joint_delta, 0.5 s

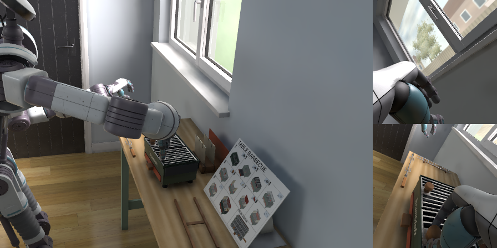R joints 100 53 -116 107 96 -30 -20, 615 -154 158, 0 1 -100, 42 91 1, 11, tips 20 36 153, 24 81 154, 9 55 87. L joints 4 26 9 112 -31 -44 56, 649 550 184, 60 41 -69, -56 -40 -73, 24, tips 22 -36 153, 30 -80 155, 6 -81 155. Torso joints 560. Base. Camera 42 -1601 1053, 38 82 -43, 92 -39 7

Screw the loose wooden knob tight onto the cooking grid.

R500500499501499499502503t488500500i512501500m500500500 L500500500499500500500500t500500500i500499500 B500500500
